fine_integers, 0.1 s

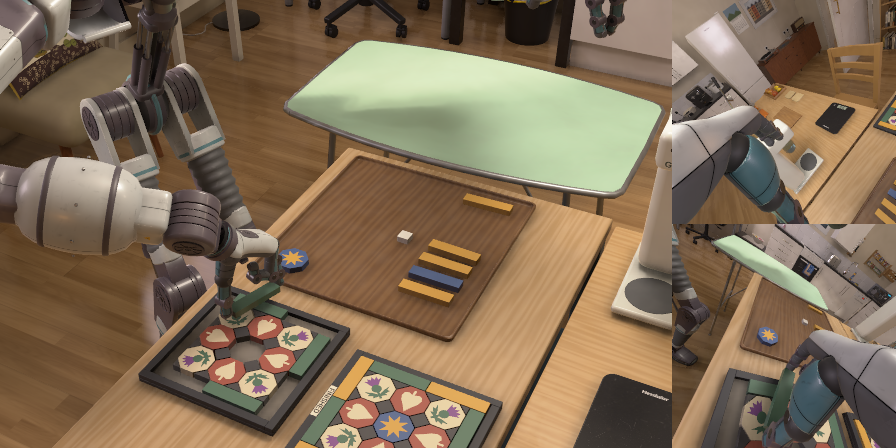R 538 -199 65, 1 1 -100, -4 100 0, 66, tips 21 -1 153, 22 116 154, 9 55 79. L 740 325 499, 0 0 -100, -100 0 0, 119, tips 22 14 152, 30 -130 154, 6 -130 154. Camera 1594 -889 1135, -62 52 -59, 65 76 -1
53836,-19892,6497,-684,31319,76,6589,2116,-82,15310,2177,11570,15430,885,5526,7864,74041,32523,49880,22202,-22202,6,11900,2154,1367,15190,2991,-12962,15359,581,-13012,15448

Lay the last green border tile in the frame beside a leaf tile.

53276,-25480,6496,-2736,31268,-17,5054,2144,1097,15409,2144,10481,15527,886,5532,7860,74037,32522,49906,22205,-22206,-9,11900,2154,1367,15190,2991,-12962,15359,581,-13012,15448
